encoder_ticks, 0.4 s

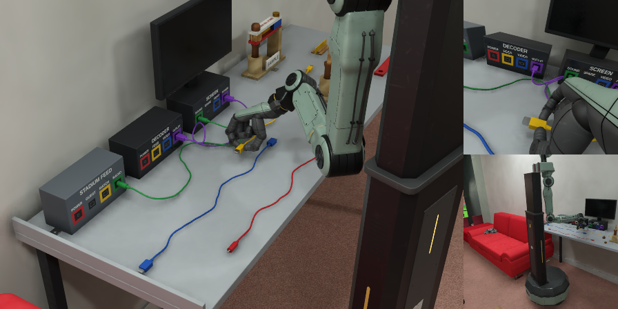R joints 34 -5 102 40 -82 -35, 474 -67 28, -6 39 -92, 99 16 0, 4, tips 22 39 128, 24 70 131, 8 54 76, -13 52 68. Torso joints 720. Base. Camera -642 1056 1073, 60 -58 -56, -70 -72 0
2431,1996,3206,2507,1112,1645,4,22,39,128,24,70,131,8,54,76,-13,52,68,720,0,0,2048

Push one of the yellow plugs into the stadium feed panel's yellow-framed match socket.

2303,1929,3346,2388,1220,1931,0,24,53,122,27,55,123,8,53,76,-13,51,68,720,0,0,2048
